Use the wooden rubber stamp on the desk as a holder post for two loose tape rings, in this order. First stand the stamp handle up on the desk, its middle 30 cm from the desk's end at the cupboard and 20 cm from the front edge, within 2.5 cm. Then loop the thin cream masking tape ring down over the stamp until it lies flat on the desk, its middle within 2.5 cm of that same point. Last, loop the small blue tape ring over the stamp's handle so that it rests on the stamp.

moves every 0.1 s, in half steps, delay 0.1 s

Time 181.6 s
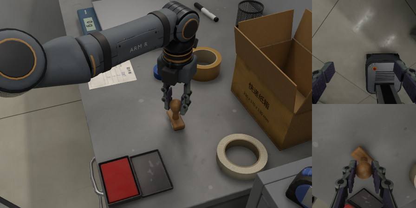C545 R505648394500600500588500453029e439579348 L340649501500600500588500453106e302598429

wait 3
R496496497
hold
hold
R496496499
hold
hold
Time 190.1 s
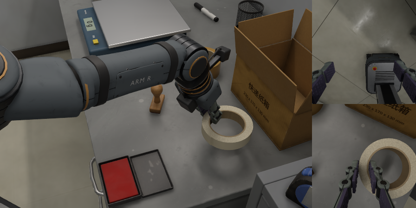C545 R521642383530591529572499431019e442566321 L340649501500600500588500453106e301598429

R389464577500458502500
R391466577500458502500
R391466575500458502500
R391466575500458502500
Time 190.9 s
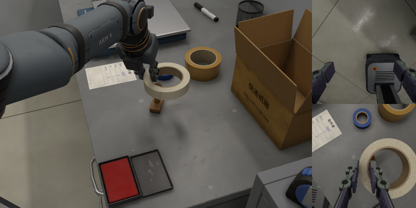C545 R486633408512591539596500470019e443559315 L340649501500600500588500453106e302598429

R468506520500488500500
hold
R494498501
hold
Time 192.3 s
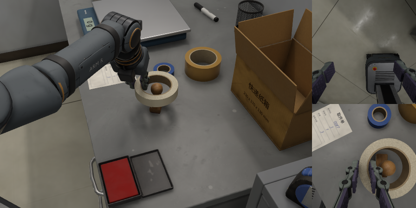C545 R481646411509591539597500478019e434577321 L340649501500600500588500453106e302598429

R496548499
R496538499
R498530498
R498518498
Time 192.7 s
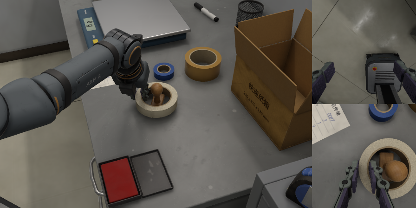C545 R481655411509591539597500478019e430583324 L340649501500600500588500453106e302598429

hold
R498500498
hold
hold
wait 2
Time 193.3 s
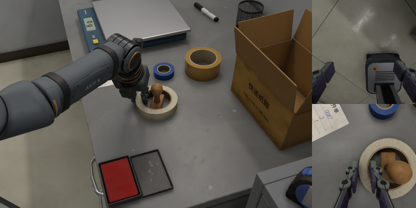C545 R481657411509591540597500477019e429585325 L340649501500600500588500453106e302598429

R498498498
hold
hold
R496500499500500500510
R496500501500500500506
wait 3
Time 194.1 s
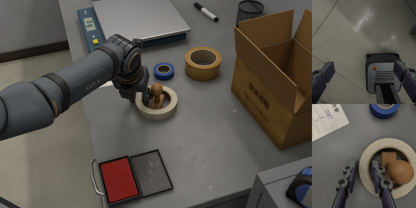C545 R481657411509591540597500477029e428585325 L340649501500600500588500453106e302598429

R498496498
hold
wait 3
R498484498
R498468498
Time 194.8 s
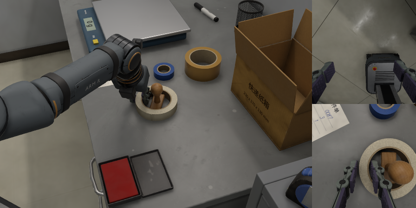C545 R481657411509591540597500477025e428585325 L340649501500600500588500453106e302598429

R498448498
R499438504500502500511
R498442529496510501500
R499452559492520503526
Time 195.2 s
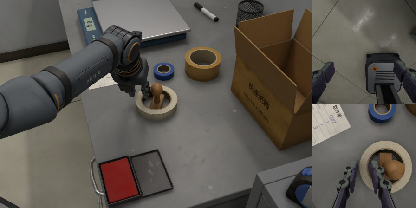C545 R481651411509591540597500477025e431581323 L340649501500600500588500453106e302598429

R503470588490532503500
R511486603490542503531
R528496605492546503500
R547502597492546503518
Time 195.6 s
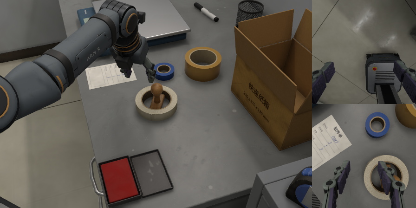C545 R482645423513593534593500462062e429588337 L340649501500600500588500453106e302598429

R567504582492544503500
R575510567492542503512
R565516548494532501500
R544522531496522501500
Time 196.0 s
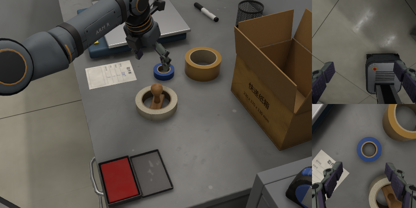C545 R492646438518595525580501440084e428588363 L340649501500600500588500453106e302598429

R522518515498512498500
hold
hold
R498498498
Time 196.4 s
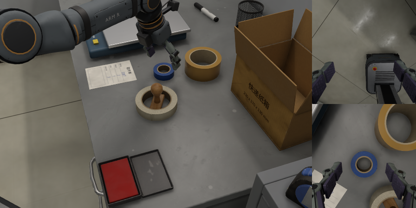C545 R498650443520596521573500432084e429583374 L340649501500600500588500453106e301598429

hold
hold
R498514500
R498528500502500500500
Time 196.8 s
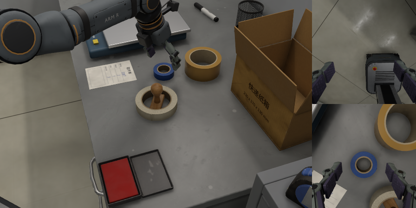C545 R498650443520596521573500432084e429583374 L340649501500600500588500453106e301598429

R500538500
R498534500502500500460
R498524498500500500460
R496510499500500500460
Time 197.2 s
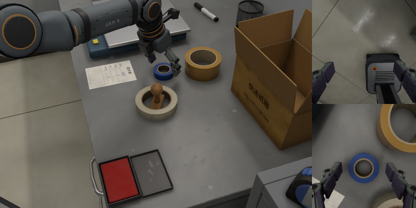C545 R499656443520595522573500432082e429582376 L340649501500600500588500453106e301598429

R498502498500500500460
R498498498500500500460
R498498498500500500490
R498498498500500500490
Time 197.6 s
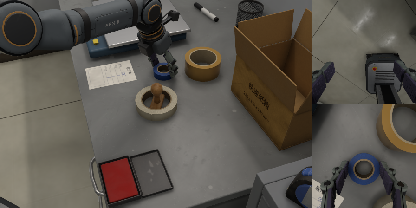C545 R499657443520595522573500432059e429581377 L340649501500600500588500453106e302598429

R498498498500500500490
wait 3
R498478496
R495454495
R496422486
R493402477
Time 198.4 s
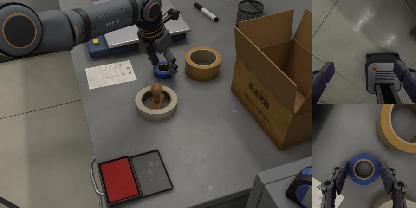C545 R499655443520596522573500432059e429582376 L340650501500600500588500453106e302598429

R492398453500500500500
R487408429
R484436403
R480462388
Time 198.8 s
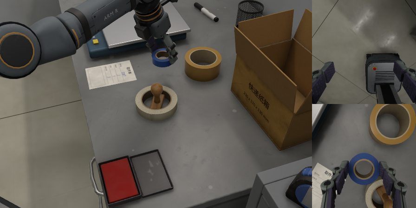C545 R498639436521595522573500432059e431585363 L340650501500600500588500453106e301598429

R479482384
R480492390
R481496412
R485496433
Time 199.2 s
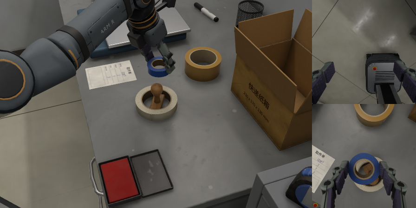C545 R495634418521595522573500432059e435583340 L340649500500600500588500453106e301598429

R491496463
hold
R497496494500500500500
hold
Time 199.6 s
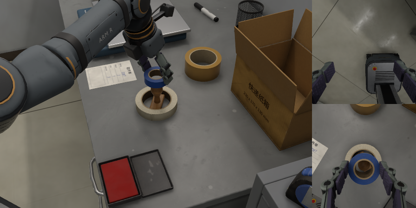C545 R493634410520595522573500432059e437577329 L340649501500600500588500453106e302598429

hold
hold
hold
R498512498
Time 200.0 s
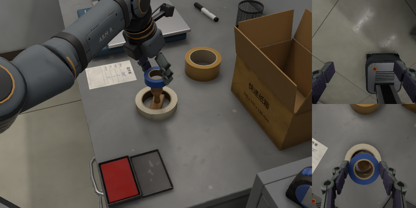C545 R493634409520595522573500432059e437577329 L340649501500600500588500453106e302598429

R498526498
R498536500
R498536500
R498536498
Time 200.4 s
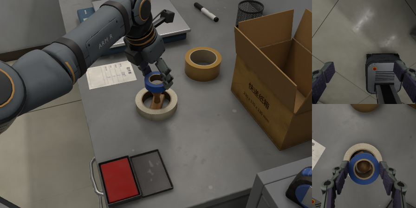C545 R493639409520596522573500432059e436579330 L340649501500600500588500453106e302598429

R498538498
R498544498
R496548501
R496548499
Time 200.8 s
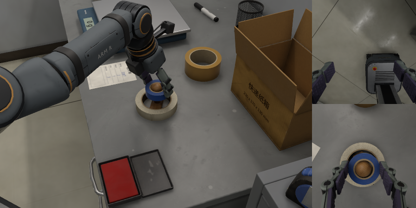C545 R493646409520596522573500432059e433583332 L340649501500600500588500453106e302598429

R496540499
R498524498
hold
hold
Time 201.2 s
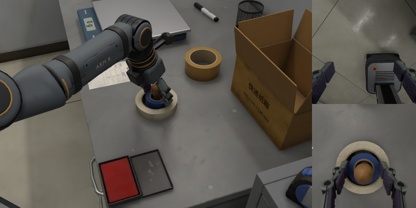C545 R493653410520595522573500432059e431586335 L340649501500600500588500453106e302598429

hold
R498498498500500500521
hold
hold
hold
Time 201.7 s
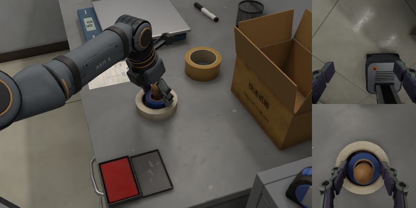C545 R493653409520595522573500432067e430586335 L340649501500600500588500453106e302598429

hold
hold
R498494498
R498476498495500505500
R498452498489500509500
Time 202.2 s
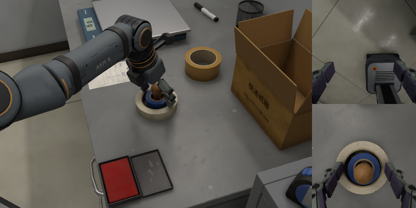C545 R493653409520595522573500432080e430586335 L340649501500600500588500453106e302598429

R498418498484500514500
R496396499478500519500
R496382499477500523500
R496382497475500523500
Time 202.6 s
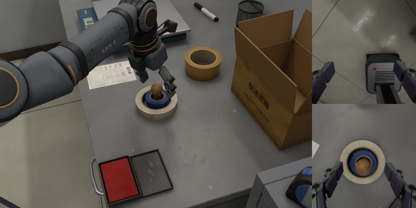C545 R493642409514598514573500432080e434583337 L340649501500600500588500453106e302598429

R496400497478500521500
R496426497484500514500
R496456499489500509500
R496478499
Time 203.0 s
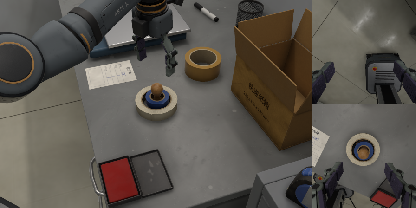C545 R493626409502600502573500432080e439579346 L340649501500600500588500453106e302598429

hold
R498496498500500500500
hold
hold
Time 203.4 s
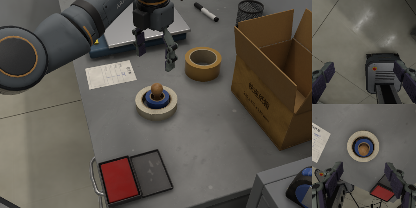C545 R493623409500600500573500432080e440578348 L340649501500600500588500453106e302598429

hold
hold
hold
hold
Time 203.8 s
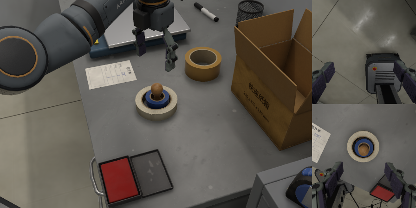C545 R493623409500600500573500432080e440578348 L340649501500600500588500453106e302598429

hold
hold
hold
hold
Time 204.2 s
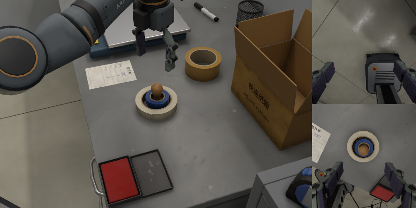C545 R493623409500600500573500432080e440578348 L340649501500600500588500453106e301598429

done
